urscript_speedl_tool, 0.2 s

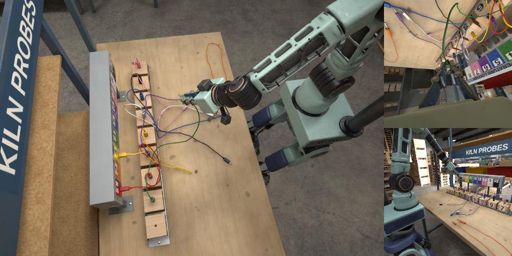R 12 729 446, -50 77 40, -62 0 -78, 12. Base. Camera 1008, 4 91 41, 100 -4 0

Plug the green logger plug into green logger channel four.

speedl(in_tool([0.024, 0.228, 0.046, -0.93, 0.00, -1.14]), a=5)
rq_move(255)
set_base([0.000, 0.000, 0.00])
